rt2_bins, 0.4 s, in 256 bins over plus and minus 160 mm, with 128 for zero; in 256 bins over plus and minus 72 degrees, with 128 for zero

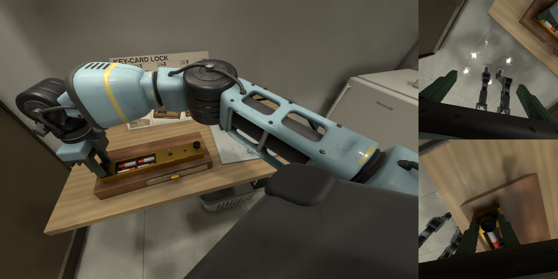R 599 6 91, 0 0 -100, 85 -53 0, 36. L 404 154 283, 0 0 -100, 0 -100 0, 110. Base. Head -40 43. Camera 199 -54 447, 55 -47 -69, -65 -76 0

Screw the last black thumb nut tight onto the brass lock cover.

0 128 128 128 128 128 212 172 128 128 128 128 128 128 0 128 128 128 128 128
